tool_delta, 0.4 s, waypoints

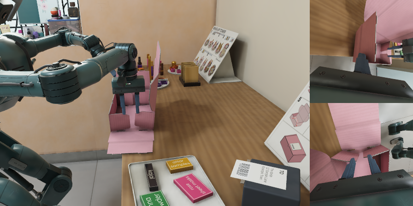R -97 381 911, 2 100 0, -100 2 -10, 37. L -168 334 1158, 59 70 -41, -8 -46 -89, 0. Base. Camera 1259, -1 36 93, 100 3 0

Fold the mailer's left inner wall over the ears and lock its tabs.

R503504518498501500504 L509521526520495506532 B500500500
